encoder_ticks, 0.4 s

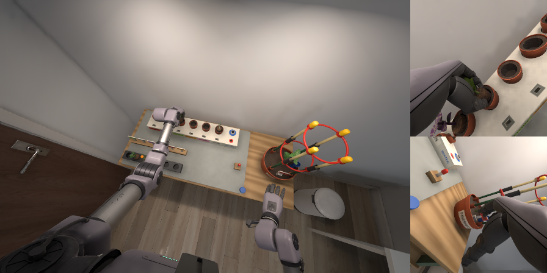R joints -43 22 133 150 47 -160, 281 -314 171, 24 -51 -83, 97 11 21, 96, tips 15 -12 123, 26 105 124, 5 106 125, -16 106 122, -40 102 103. L joints 30 4 58 15 -51 -22, 639 286 120, 2 4 -100, -96 26 -1, 24, tips 15 -26 124, 22 -64 126, 5 -65 125, -12 -59 122, -31 -60 109. Torso joints 674. Base. Camera 217 14 923, 38 9 -92, 23 -97 0
1561,2296,3561,3755,2584,227,96,15,-12,123,26,105,124,5,106,125,-16,106,122,-40,102,103,2384,2093,2703,2214,1467,1795,24,15,-26,124,22,-64,126,5,-65,125,-12,-59,122,-31,-60,109,674,0,0,2048

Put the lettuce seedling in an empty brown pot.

1561,2296,3561,3755,2584,227,96,15,-12,123,26,105,124,5,106,125,-16,106,122,-40,102,103,2386,2091,2688,2216,1480,1791,27,16,-24,125,22,-65,126,5,-66,125,-12,-61,122,-31,-62,109,674,0,0,2048
